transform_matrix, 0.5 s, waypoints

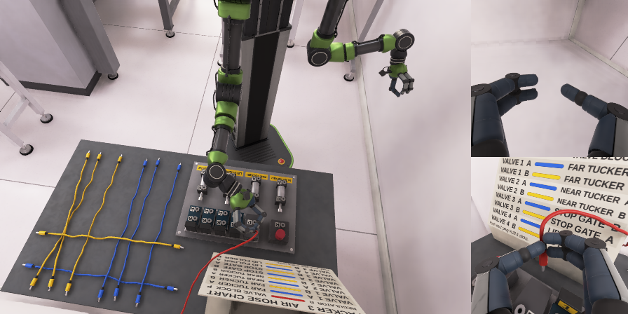R 689 -395 176, 98 -7 -18, -4 -98 19, 0, tips 0 -14 128, 12 0 131, -12 2 131. L 384 478 199, 87 -17 -47, -44 21 -88, 31, tips 0 24 129, 12 -24 130, -12 -24 130. Base. Camera 878 -558 1073, -46 21 -86, 38 92 2
right matrix: 0.195 -0.039 0.980 0.689 0.176 -0.982 -0.074 -0.395 0.965 0.187 -0.185 0.176; gripper: 0.000; thumb: 0.000 -0.014 0.128; index: 0.012 0.000 0.131; middle: -0.012 0.002 0.131
left matrix: -0.244 -0.436 0.866 0.384 -0.963 0.211 -0.166 0.478 -0.110 -0.875 -0.471 0.199; gripper: 0.031; thumb: 0.000 0.024 0.129; index: 0.012 -0.024 0.130; middle: -0.012 -0.024 0.130
base: 0.000 0.000 0.000

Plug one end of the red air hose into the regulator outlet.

right matrix: 0.050 -0.005 0.999 0.681 0.134 -0.991 -0.012 -0.272 0.990 0.134 -0.049 0.162; thumb: 0.000 -0.001 0.120; index: 0.012 -0.011 0.122; middle: -0.012 -0.010 0.122
left matrix: -0.245 -0.435 0.867 0.384 -0.963 0.211 -0.166 0.479 -0.110 -0.875 -0.471 0.199; thumb: 0.000 0.024 0.130
